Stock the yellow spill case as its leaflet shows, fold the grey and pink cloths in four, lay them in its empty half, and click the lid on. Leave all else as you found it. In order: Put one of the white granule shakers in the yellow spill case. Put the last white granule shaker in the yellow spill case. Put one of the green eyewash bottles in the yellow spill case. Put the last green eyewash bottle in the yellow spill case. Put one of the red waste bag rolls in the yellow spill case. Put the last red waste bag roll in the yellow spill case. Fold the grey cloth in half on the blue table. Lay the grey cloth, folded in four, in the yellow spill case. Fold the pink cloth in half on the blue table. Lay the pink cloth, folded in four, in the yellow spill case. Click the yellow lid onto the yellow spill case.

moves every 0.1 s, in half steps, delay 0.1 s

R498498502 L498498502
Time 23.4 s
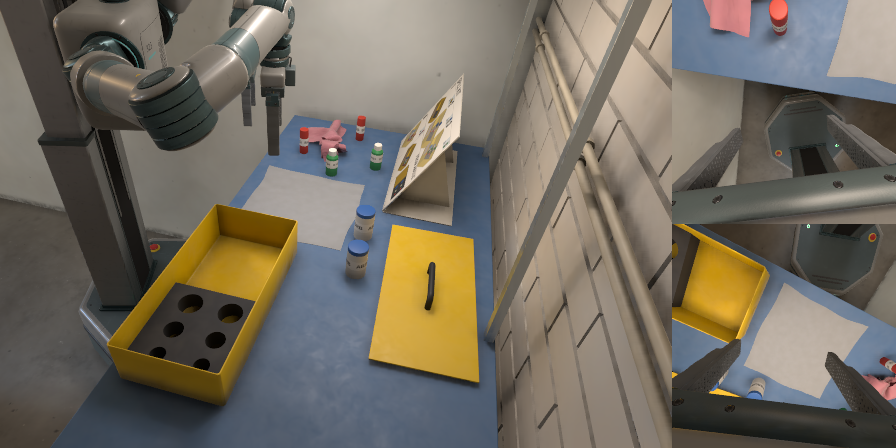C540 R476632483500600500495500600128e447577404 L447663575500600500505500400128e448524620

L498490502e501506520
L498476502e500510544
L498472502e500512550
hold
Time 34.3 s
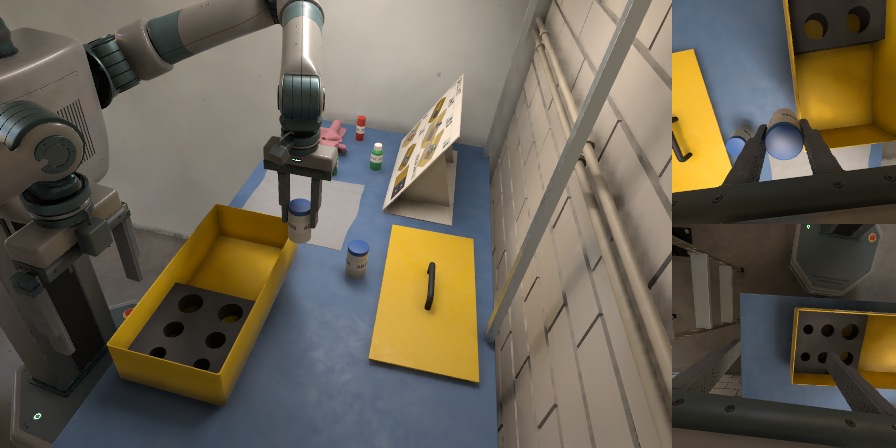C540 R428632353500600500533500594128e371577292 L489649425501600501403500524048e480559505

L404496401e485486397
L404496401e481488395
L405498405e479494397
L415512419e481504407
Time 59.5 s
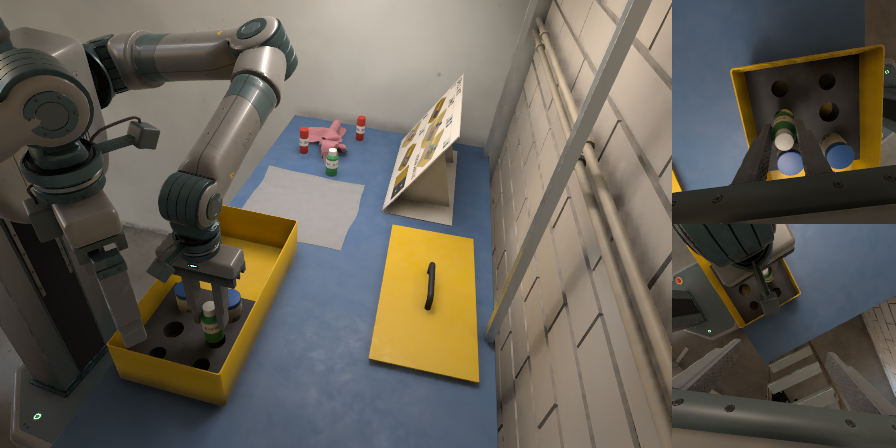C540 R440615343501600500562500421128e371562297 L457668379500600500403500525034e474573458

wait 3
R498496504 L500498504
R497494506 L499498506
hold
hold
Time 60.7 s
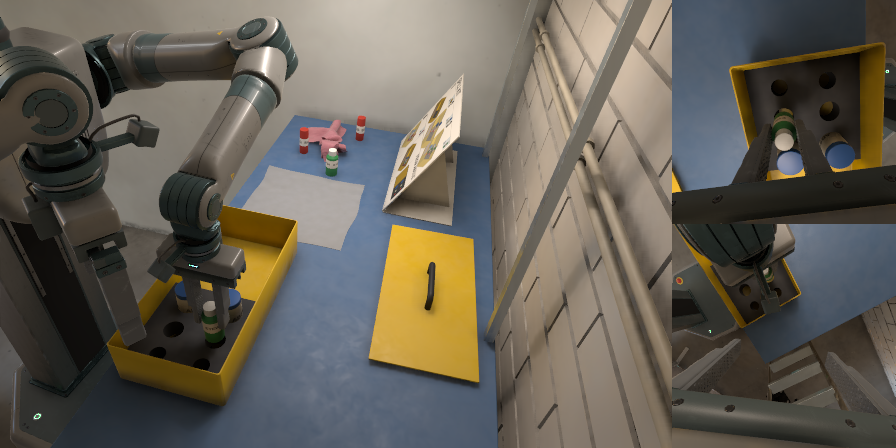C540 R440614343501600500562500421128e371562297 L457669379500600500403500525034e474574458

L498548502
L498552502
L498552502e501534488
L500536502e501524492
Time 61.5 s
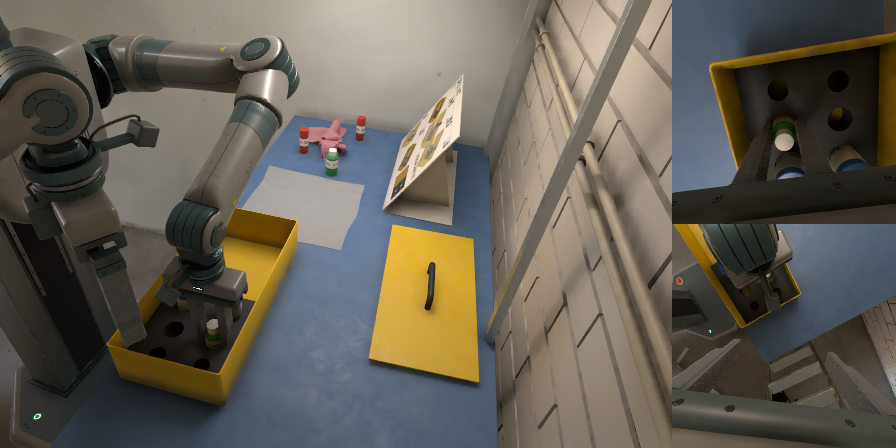C540 R440614343501600500562500421128e371562297 L457681379500600500403500525034e475581456

L500498502500500500513
hold
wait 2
L498494502
L498472502
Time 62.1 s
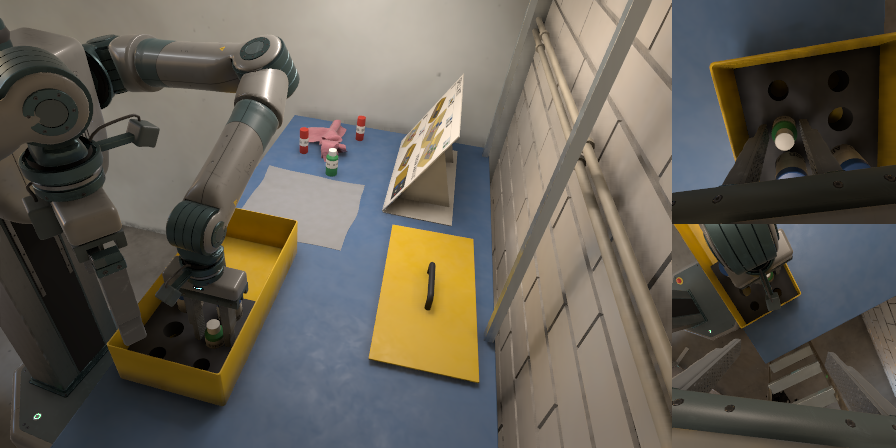C540 R440614343501600500562500421128e371562297 L458681379500600500403500525047e475581456

L498444502
L500408504
R498498504 L501388510500500500520e493438523
L510400535e503440543
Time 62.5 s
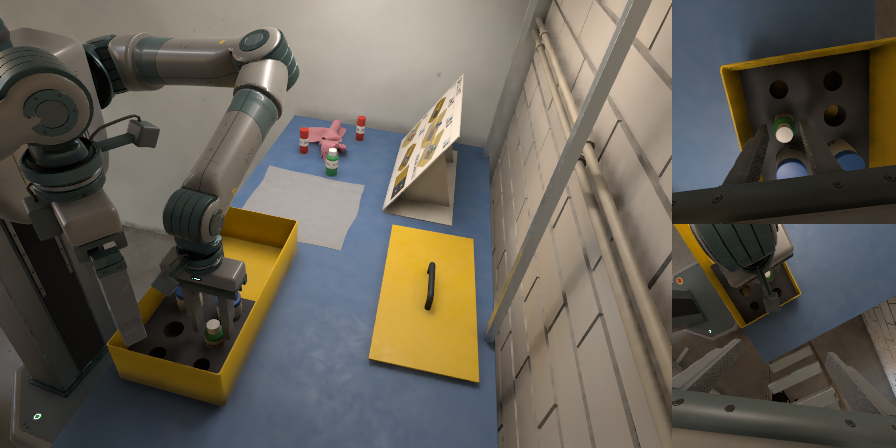C540 R440614343500600500562500421128e371562297 L458670379500600500403500525047e474573459

L520430567e516454566
L532468601e530474595
L539490622e536486611
L544504633e535494621
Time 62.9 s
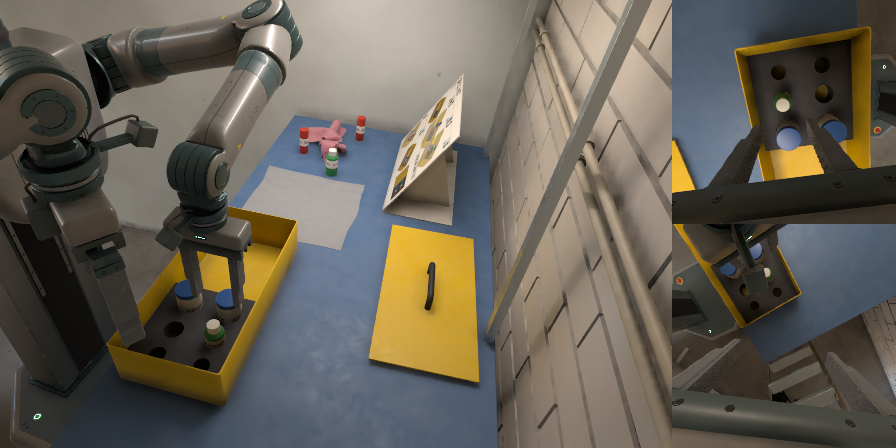C540 R440614343501600500562500421128e371562297 L461659391500600500403500525067e478566474

L544506634e532498629
L544506634e524502626
L542506634e520508630
L544506634e512508630
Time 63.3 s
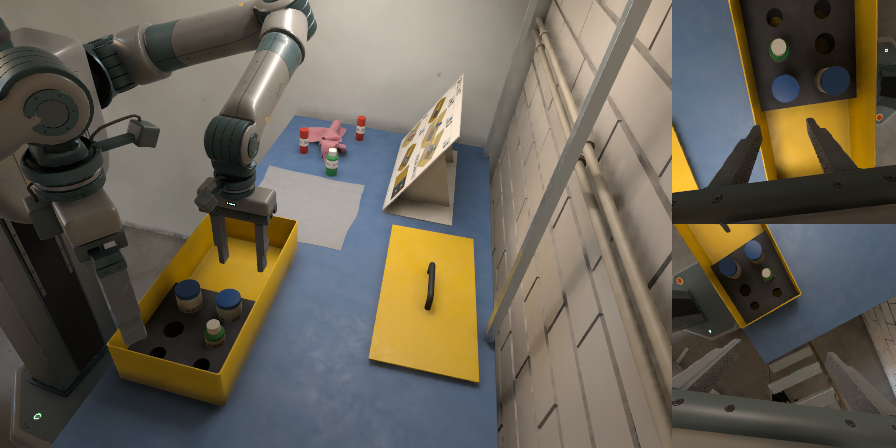C540 R440614343501600500562500421128e370562297 L469660414500600499403500525067e483565497

L544508634e505510634
L543508636e497512633
L544506634e491516634
L544506634e483518633
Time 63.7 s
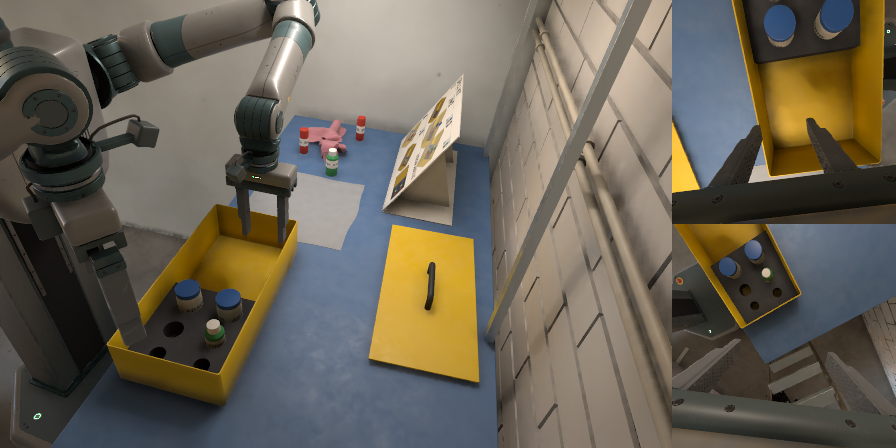C540 R440614343501600500562500421128e370562297 L477662437500600499403500525067e482567521

L544506634e475518632
L544508634
L542508634
L544508634
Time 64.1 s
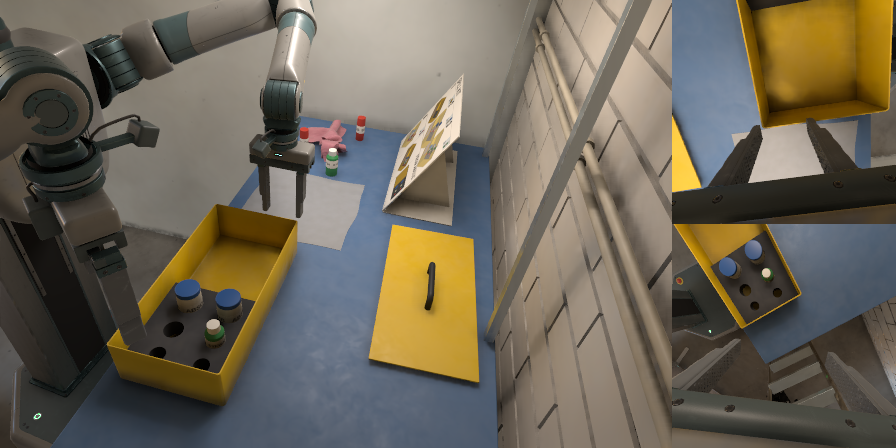C540 R440614343501600500562500421128e370562297 L485663461500600499403500525067e477571545

L544506634e451530617
L544506634e446528610
L542506632e443530604
L542506632e442534595
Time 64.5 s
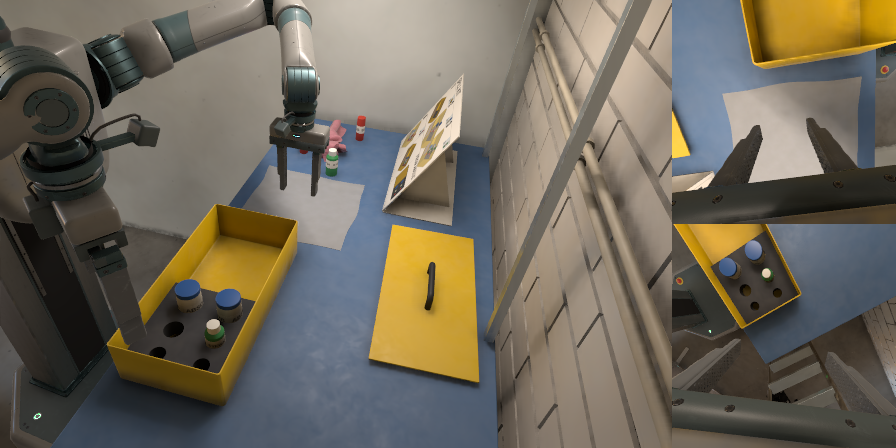C540 R440614343501600500562500421128e370562297 L492665484500600499403500525067e467577566

L544506633e441536587
L544506633e440534579
L544508634e441534571
L544508633e443544565
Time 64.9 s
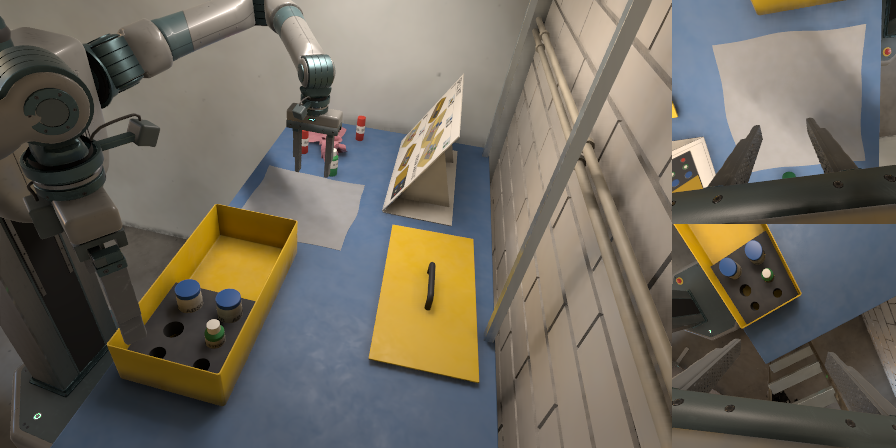C540 R440614343500600500562500421128e371562297 L500666507500600499403500525067e456583581

L544506633e449548556
L542506632e452542548
L540506628
L535504609
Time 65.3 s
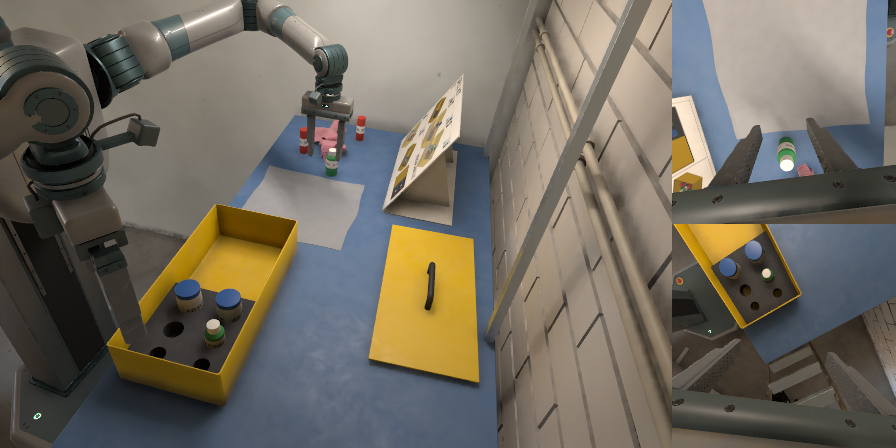C540 R440614344501600500562500421128e371562297 L508668531500600499403500525067e446591591

L526504584
L514500548
L505498521
hold
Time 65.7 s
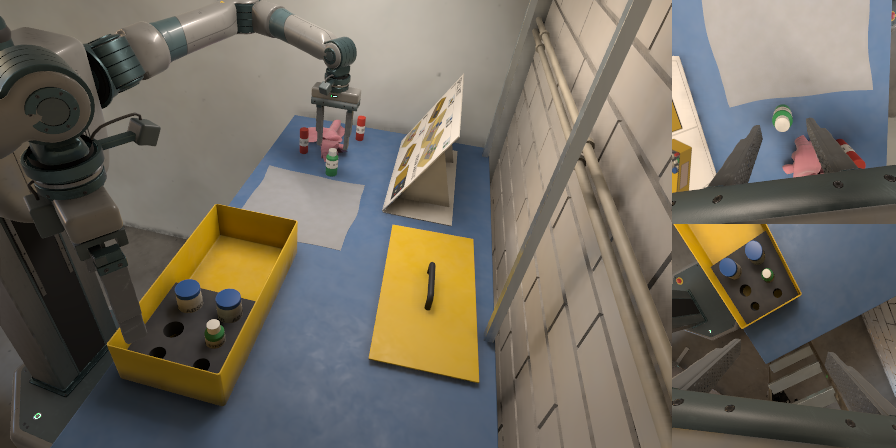C540 R440614344500600500562500421128e371562297 L512668545500600499403500525067e443593594

hold
hold
hold
hold
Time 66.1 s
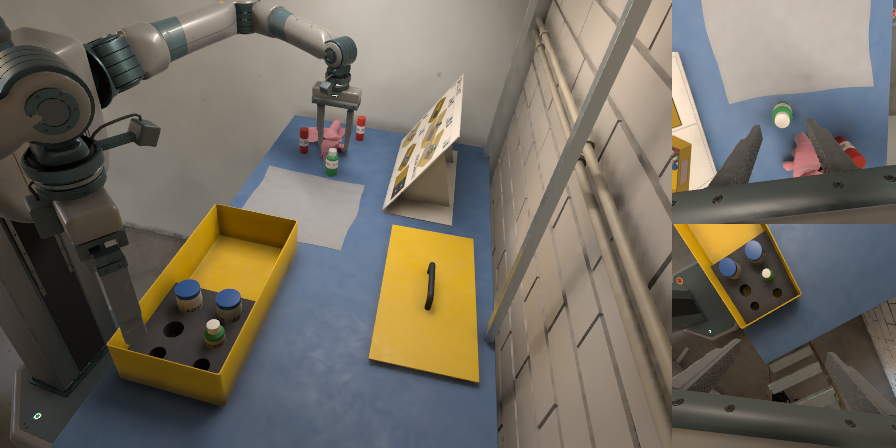C540 R440614344500600500562500421128e371562297 L512668545500600500403500525067e443593594

L498498498
L499498496
L497498496
hold
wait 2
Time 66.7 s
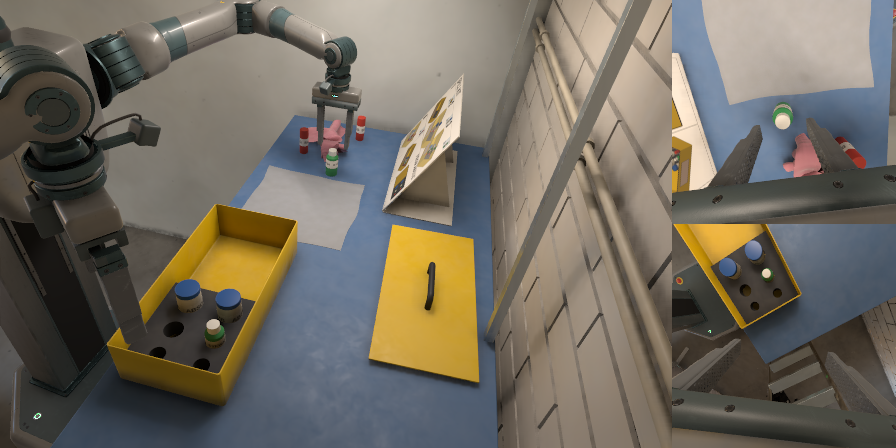C540 R440614344500600500562500421128e371562297 L512668544500600500403500525067e443593594

L499516496
L497536494
L497556492
L497562490
L497552494
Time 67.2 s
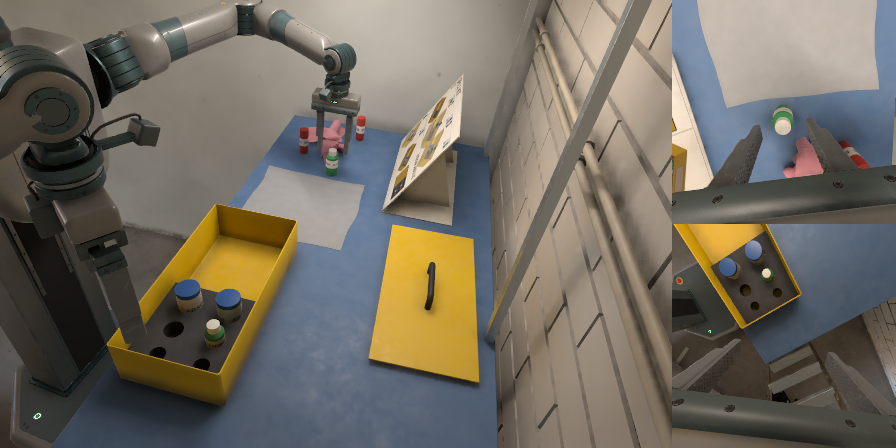C540 R440614344500600500562500421128e371562297 L512675543500600500403500525067e444595593

L497534496
hold
L496504500
hold
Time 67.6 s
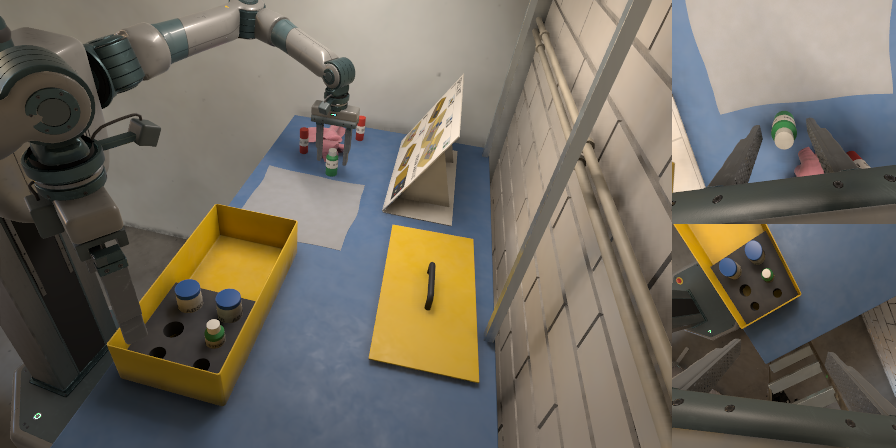C540 R440614344500600500562500421128e371562297 L512681542500600500403500525067e445596592

L498498500500500500462
hold
hold
hold
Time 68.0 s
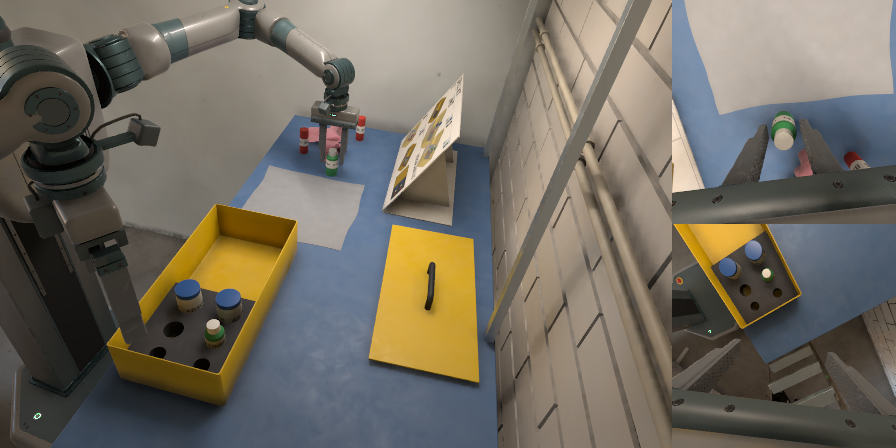C540 R440614344500600500562500421128e371562297 L512681542500600500403500525034e445596592

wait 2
L498474500e500486498
L498446500
L498408498
L495384495
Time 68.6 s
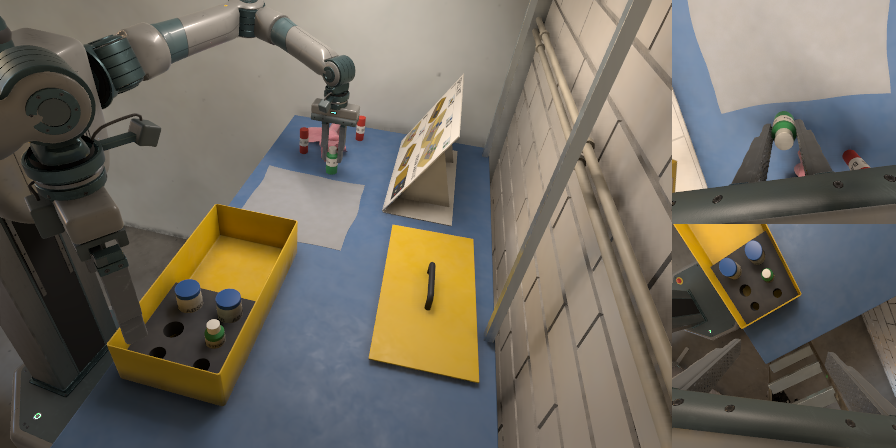C540 R441614344500600500562500421128e371562297 L512676543500600500403500525034e444593593

L490378487
L485388474
L476410453
L466432433e518466482
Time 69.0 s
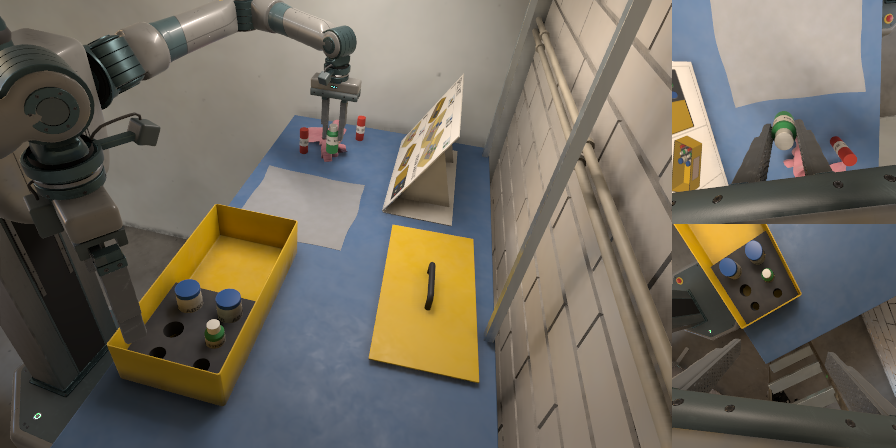C540 R440614344500600500562500421128e371562297 L510657540500600500403500525034e444589592

L455456412e525468477
L447474395e532466470
L442488384e539468463
L439494377e544464455
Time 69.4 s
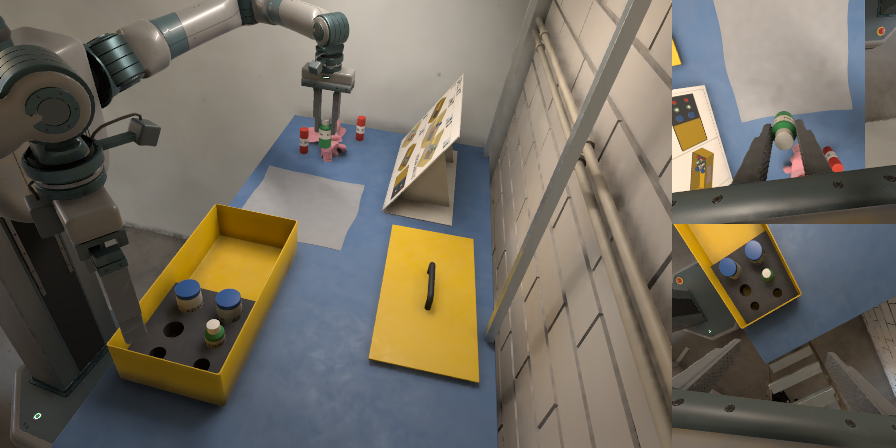C540 R440614344500600500562500421128e371562297 L503649524500600501403500525034e449584588

L437496377e549464448
L437496375e554462436
L437496375e557462429
L437498375e561462419
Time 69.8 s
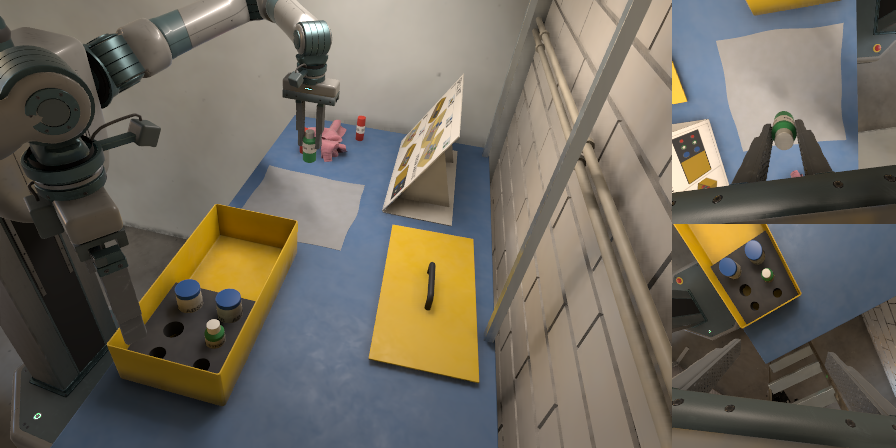C540 R440614343500600500562500421128e371562297 L493649503500600501403500525034e458577577

L435498375e560458411
L435498375e559456403
L437498373
L437496373
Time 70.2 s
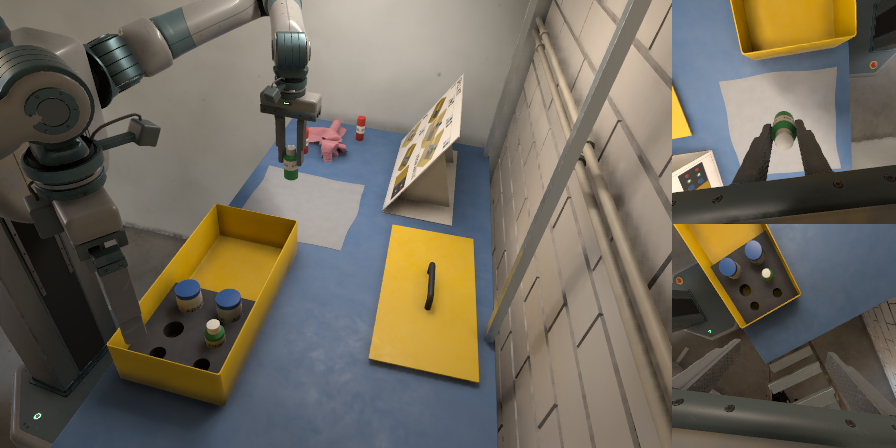C540 R440614343500600500562500421128e371562297 L483649481500600501403500525034e468569561

L437498375
L437498375e544466373
L437498375e537466366
L437496375e530466361
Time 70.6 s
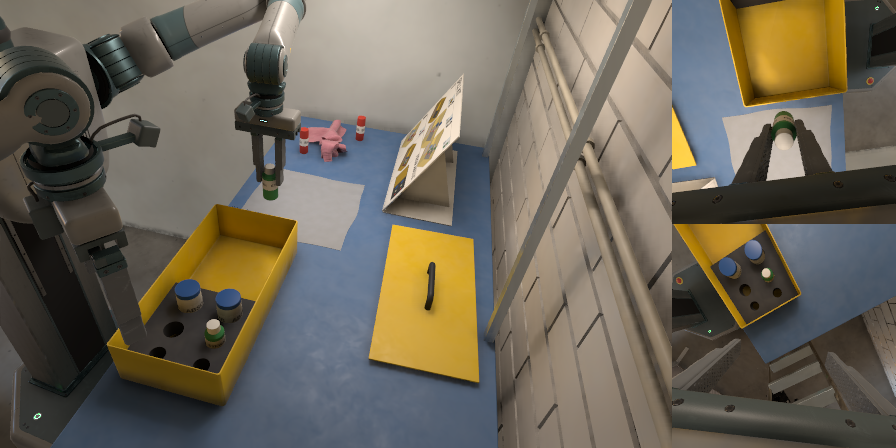C540 R440614343500600500562500421128e371562297 L472649459500600501403500525034e476563538

L437496377498500500500e524474360
L437498377e517480361
L439498377e508484356
L437496377e502488359
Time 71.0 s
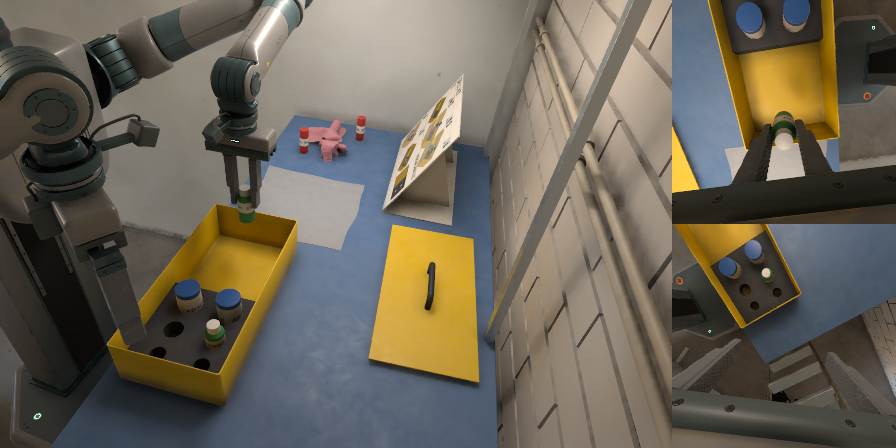C540 R440614343500600500562500421128e371562297 L462649437500600501403500525034e480558513

L437496377e493490360
L437496377e485494363
L439498379e479498364
L439498379e472502368
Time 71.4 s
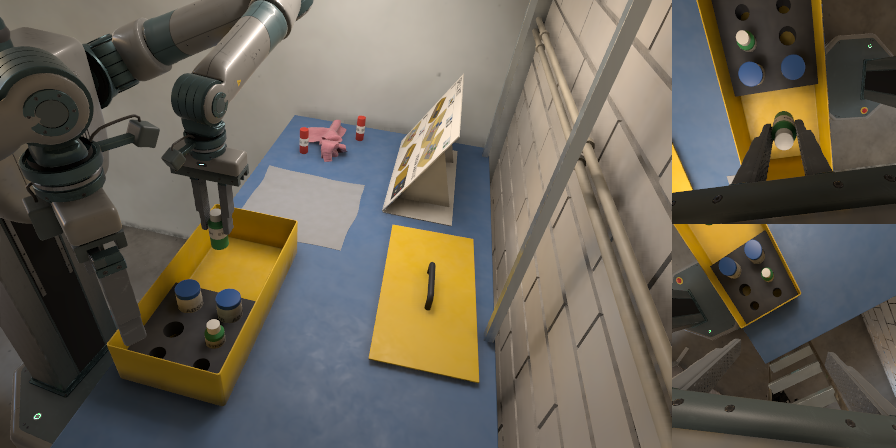C540 R440614343500600500562500421128e371562297 L451648415500600501403500525034e477556488

L439498379e468506371
L440500382e463510378
L446514398e465518393
L458532418
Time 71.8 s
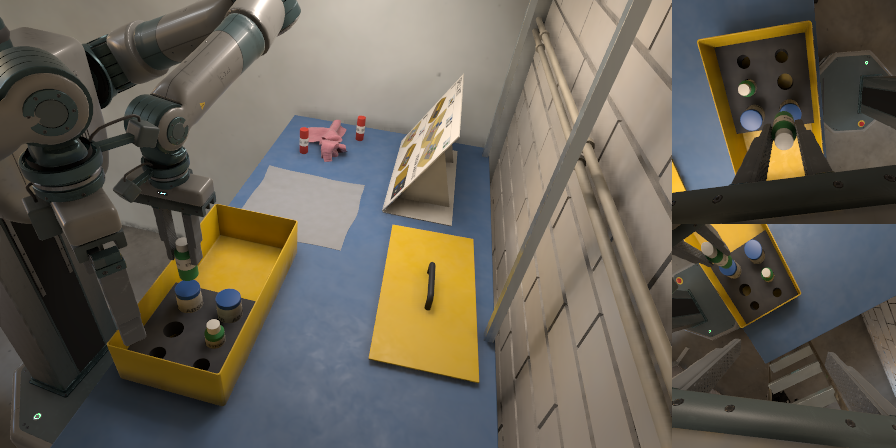C540 R440614343500600500562500421128e371562297 L441649393500600501403500525034e471557466

L472560450
L485580476
L495584493e506550470
L498572500
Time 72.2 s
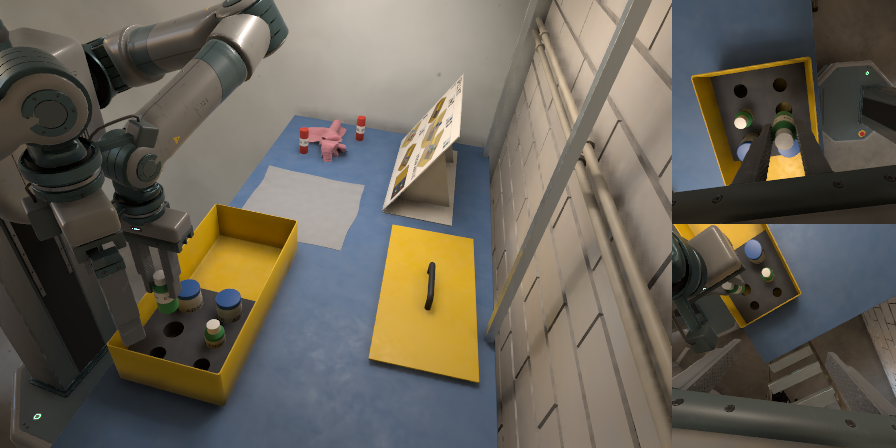C540 R440614343501600500562500421128e371562297 L436659384500600501403500525034e470565456

L498544502
L498520502
hold
hold
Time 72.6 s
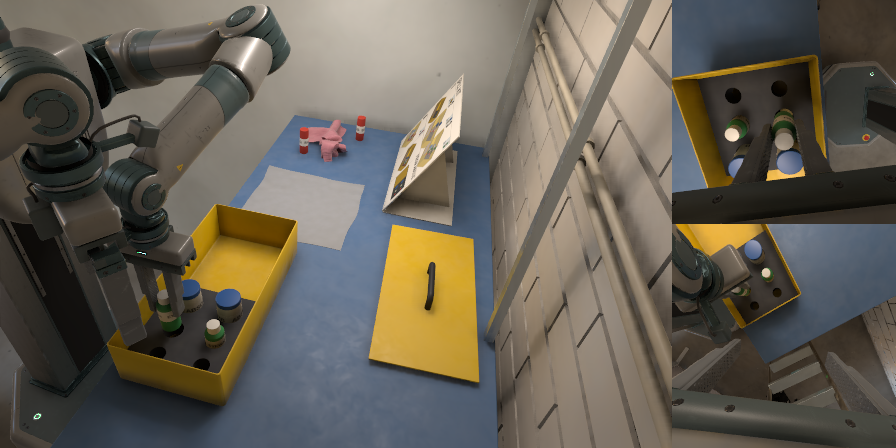C540 R440614343501600500562500421128e371562297 L436667384500600500403500525034e470568455

hold
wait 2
L500498504
L501498506
hold
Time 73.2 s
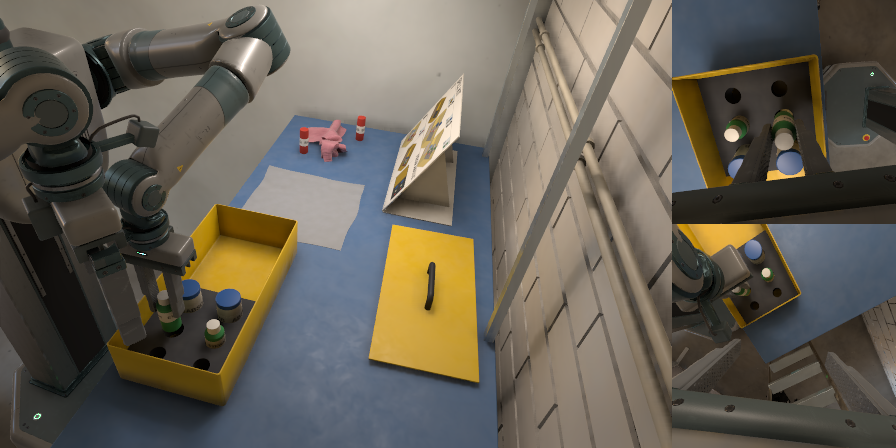C540 R440614343501600500562500421128e371562297 L437667384500600500403500525034e471568455

L499498506
hold
hold
hold
L498510502
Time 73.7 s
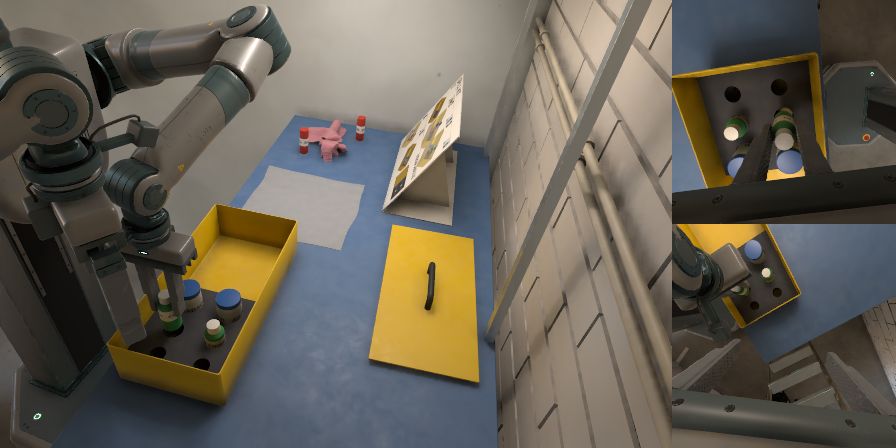C540 R440614343501600500562500421128e371562297 L437667385500600500403500525034e471568456

L498522502
L498538502
L500546502
L500552502e504534486
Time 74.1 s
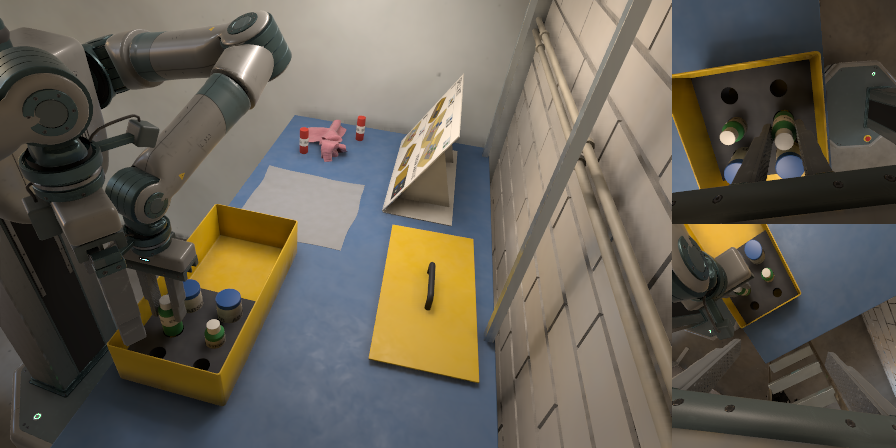C540 R440614343501600500562500421128e371562297 L436673384500600500403500525034e471572454

L500552502e502532486
L498536502
hold
hold
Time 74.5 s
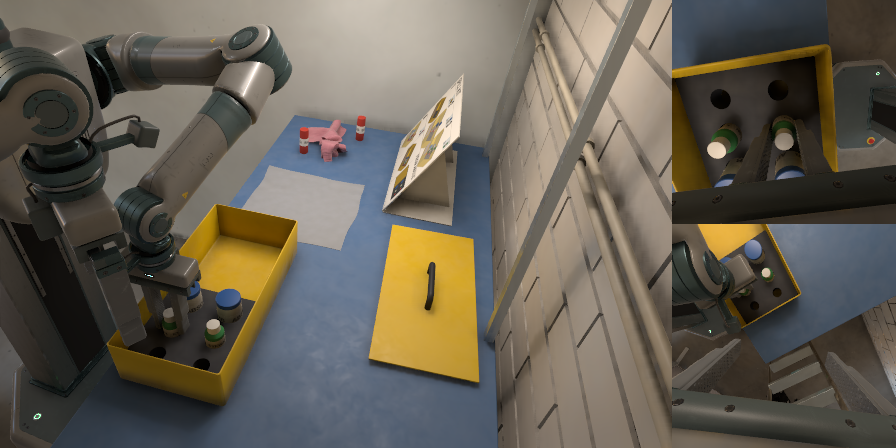C540 R440614343500600500562500421128e371562297 L437680384500600500403500525034e472575452

hold
hold
hold
L498498502500500500514
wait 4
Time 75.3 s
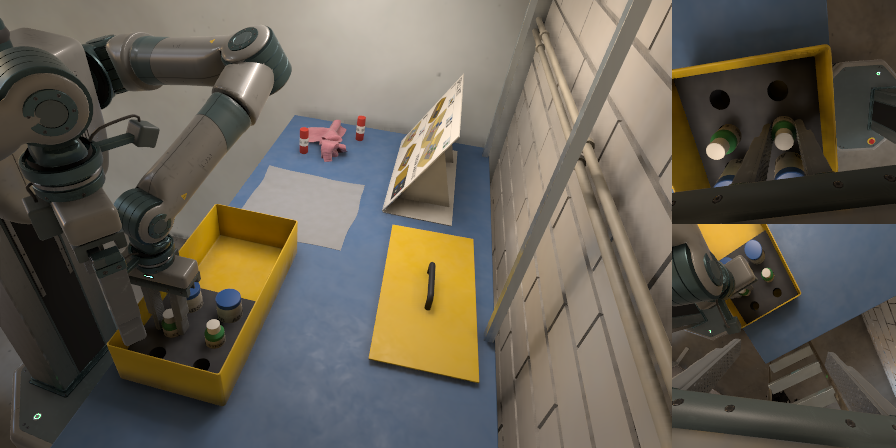C540 R440614343501600500562500421128e371562297 L436680384500600500403500525048e471575452

hold
L500486504
L500464504
L500430502
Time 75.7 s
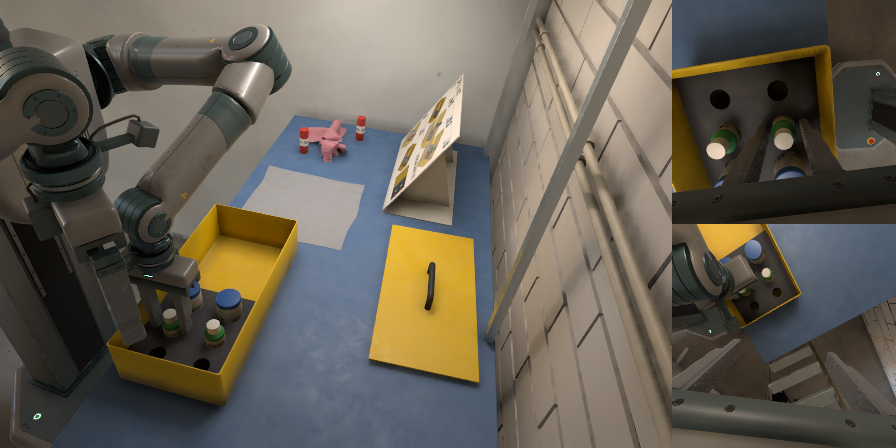C540 R440614343500600500562500421128e371562297 L436678384500600500403500525048e471574453

L500398502e493444521
L506392517500494500512e497436538
L517412542500486500500e507440557
L531446574500476500500
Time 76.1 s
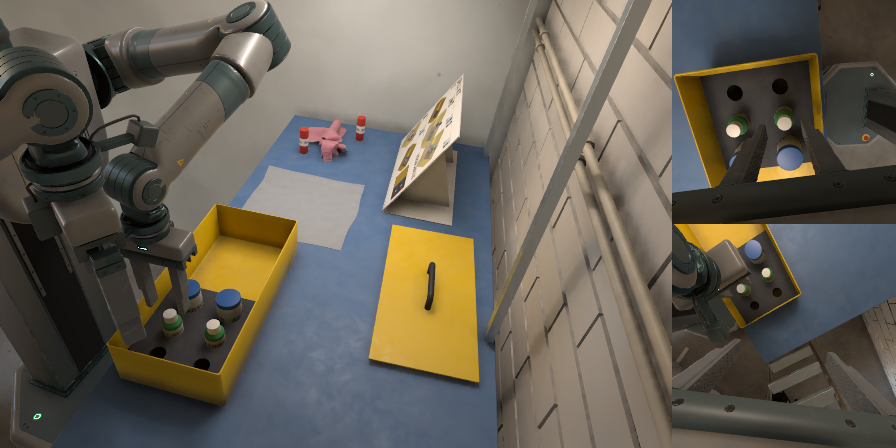C540 R440614343501600500562500421128e371562297 L438662387500600500402500522060e471564459

L546474601500468500500
L554494618500464500500
L557502624500460502500e533486619
L557504624502460500500
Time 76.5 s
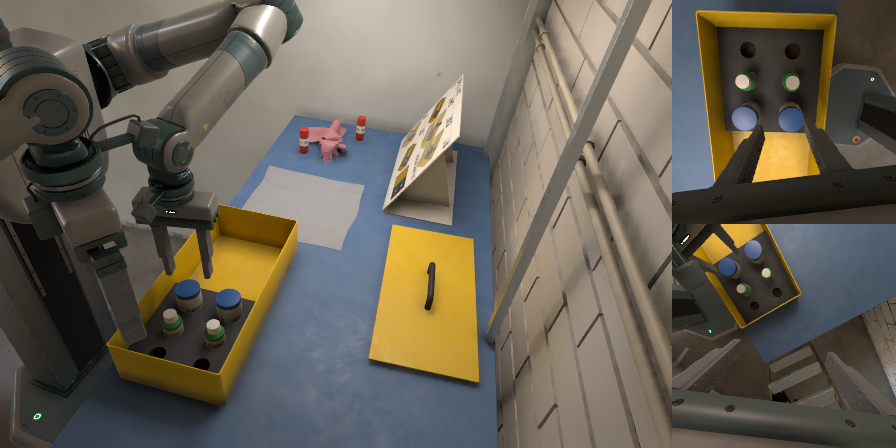C540 R440614343500600500562500421128e371562297 L446659405500600499400500501060e477559478

L555504624502458500500
L555504624502460500500
L557504626500460500500e512498632
L557504626500460500500e503500633
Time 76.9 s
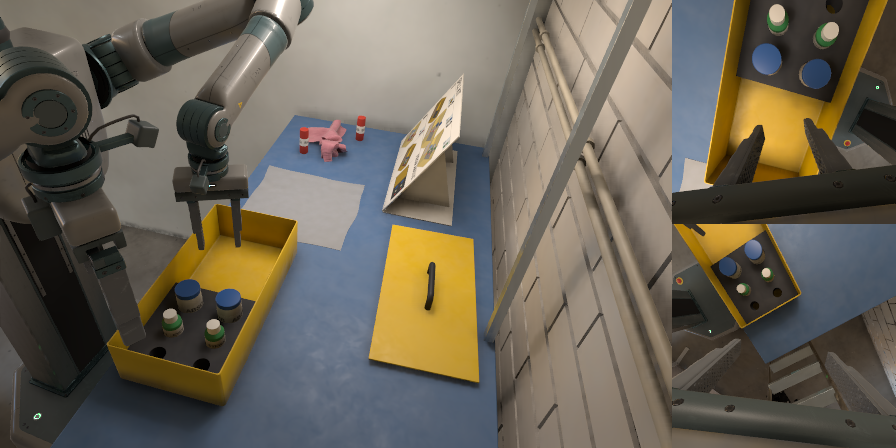C540 R440614343501600500562500421128e370562297 L456660427500600499403500477060e480558501

L555504626502458500500e497502633
L555504626502458500500e491510634
L557504624502460500500e485514633
L557506626502460500500e479518634
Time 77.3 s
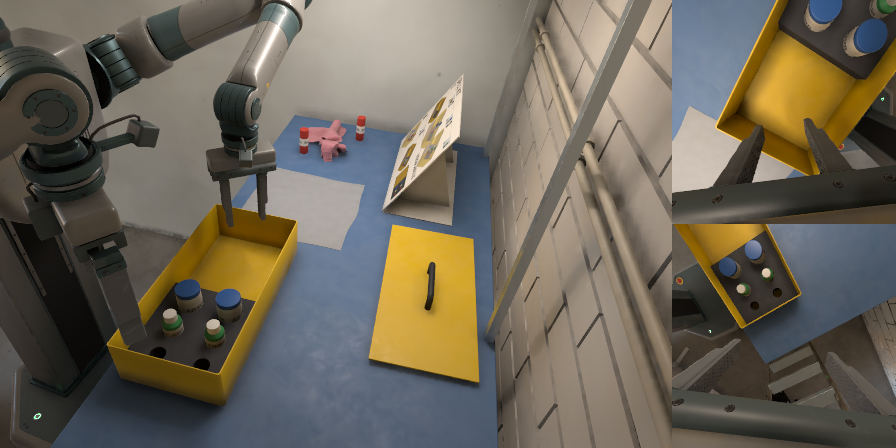C540 R440614343501600500562500421128e370562297 L466661448500600499412500453060e478559525

L557504624502460500500e473524632
L555504624500460500500e469542635
L555504624500460498500e463554636
L555506626502460498500e457558632
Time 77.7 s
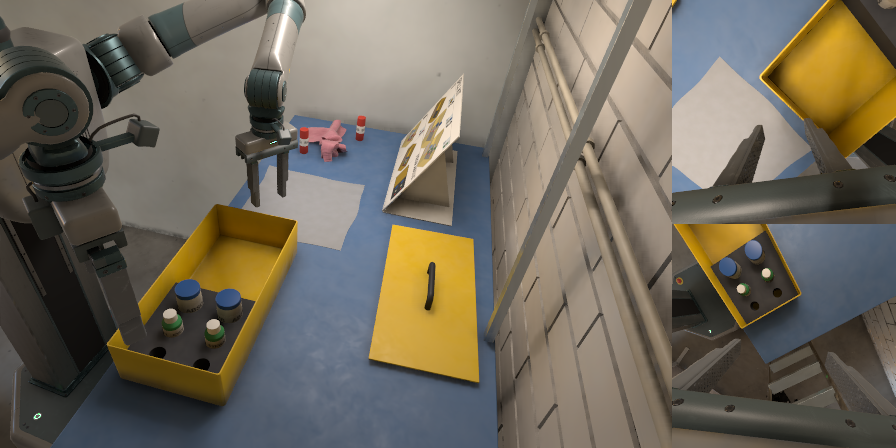C540 R440614343501600500562500421128e370562297 L476662470500600499426499433060e472565550

L555506624502458498500e454570623
L557504624502458500500
L557504624502458500500
L557504624502460500500
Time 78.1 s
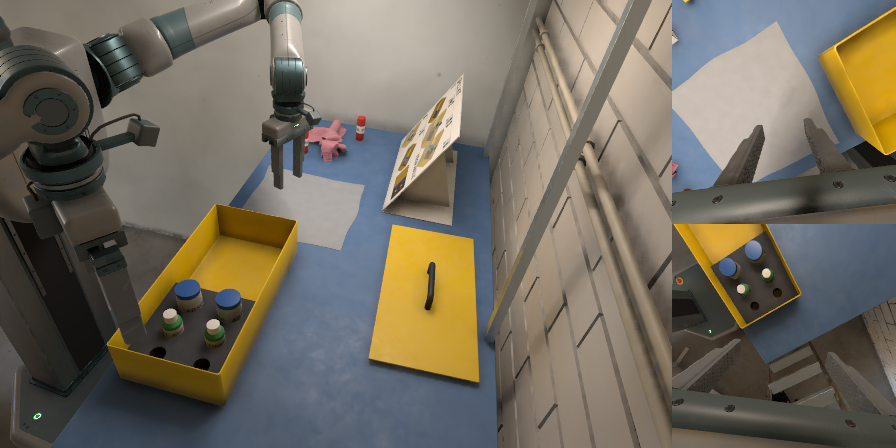C540 R440614343501600500562500421128e370562297 L486663492499600499445499417060e463576572

L557504622502460498500e441556583
L557504622502460498500
L555504622502460498500
L555504624502460498500
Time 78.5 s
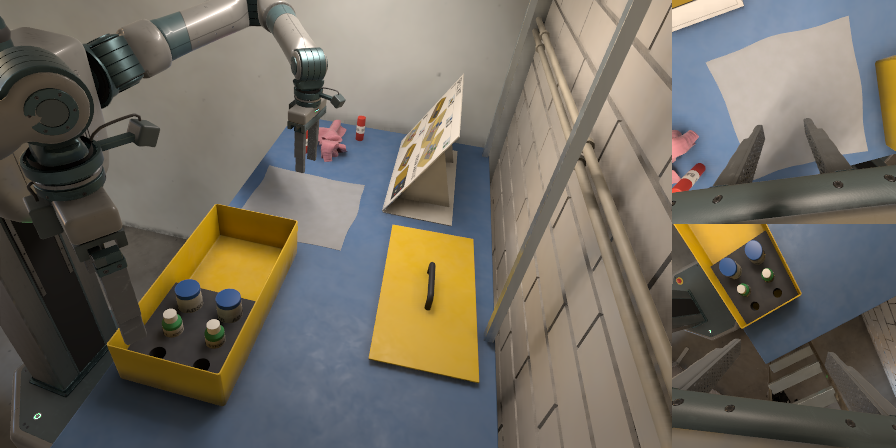C540 R440614343501600500562500421128e371562297 L496664513500600500467499406060e452585585

L555504622500458498500
L557504622500458498500
L555504622502460500500e468520526
L557504622502460500500e475512519
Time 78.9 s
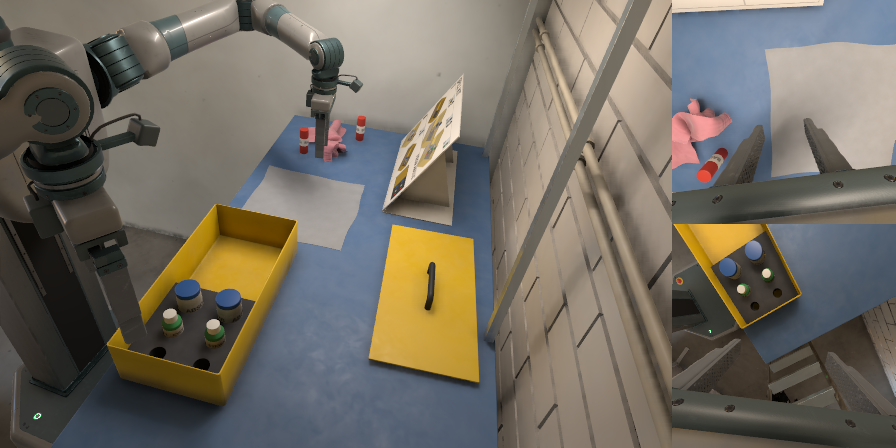C540 R440614344501600500562500421128e371562297 L506665535500600499491499400060e443591593

L557502622502460498500e482510514
L557502622502458498500e489508509
L555502622502460498500e496504503
L555504622502460498500
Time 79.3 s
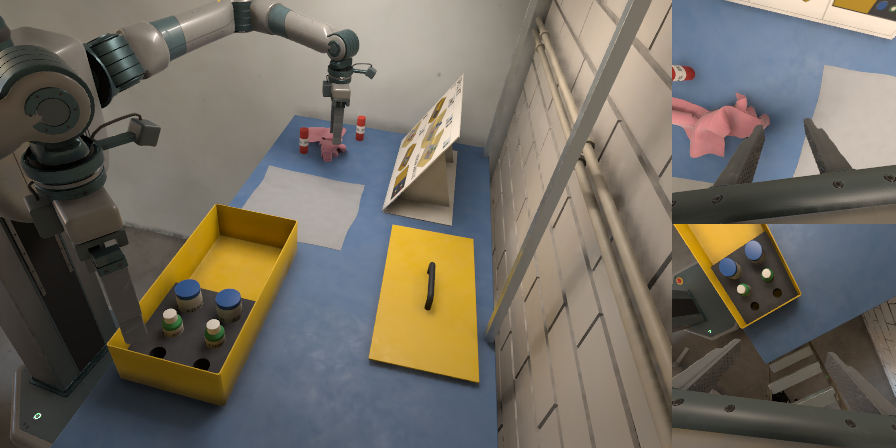C540 R440614344500600500562500421128e371562297 L516666557499600499516499401060e440593595

L557502620502460498500
L557502620502458498500
L557502620502460498500
L557502620502460498500
